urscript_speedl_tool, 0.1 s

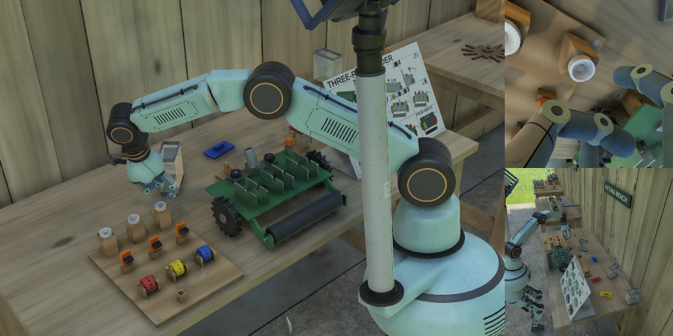R -274 944 1342, 16 95 25, 73 -29 62, 46, tips 0 28 102, 28 16 147, -28 16 147. Base. Camera 1054, -2 55 84, 100 4 0

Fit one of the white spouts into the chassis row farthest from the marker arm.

speedl(in_tool([0.001, -0.005, -0.001, 0.00, 0.00, 0.00]), a=5)
rq_move(174)
set_thumb([0.000, 0.000, 0.000])
set_index([0.000, 0.000, 0.000])
set_middle([0.000, 0.000, 0.000])
set_base([0.000, 0.000, 0.00])
